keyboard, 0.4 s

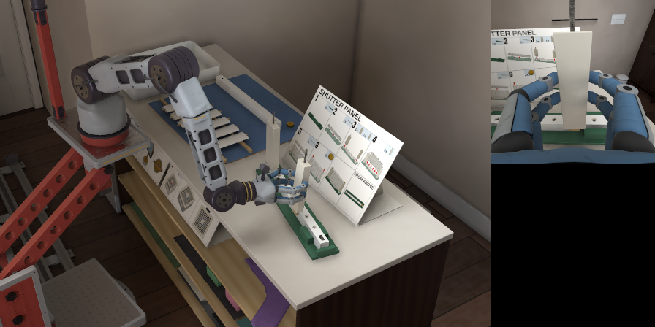R 152 1221 1589, 92 11 37, 37 0 -93, 37, tips 19 -25 146, 18 27 146, -18 27 146, -18 -26 146. Base. Camera 1404, 0 58 81, 100 0 0

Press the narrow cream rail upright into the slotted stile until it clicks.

> d37 f1 s66 i2 e1 l4 x14
